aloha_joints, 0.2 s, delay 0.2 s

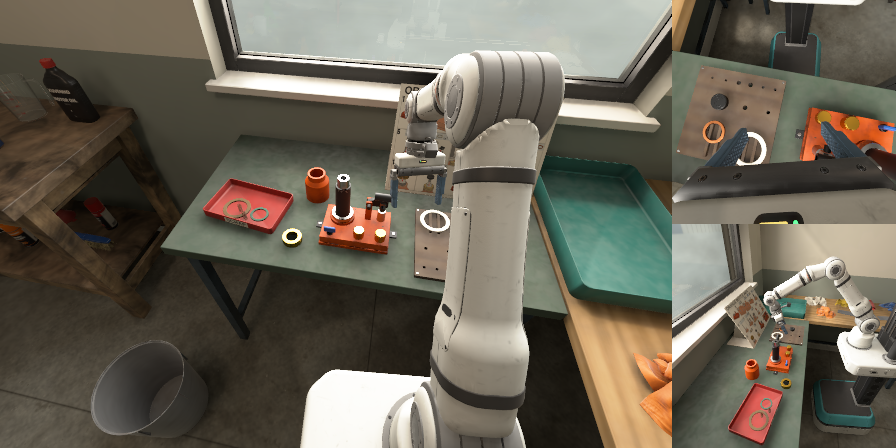R joints -1 37 88 -4 80 -8, 565 -8 144, -41 -7 -91, -17 99 0, 104. Torso joints 488. Base. Camera 2 156 684, 65 5 -75, 8 -100 0
[-0.014, 0.640, 1.529, -0.069, 1.400, -0.133, 0.95, 0.488, 0.000, 0.000, 0.000]

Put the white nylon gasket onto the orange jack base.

[-0.092, 0.671, 1.567, -0.447, 1.312, -0.662, 0.95, 0.488, 0.000, 0.000, 0.000]
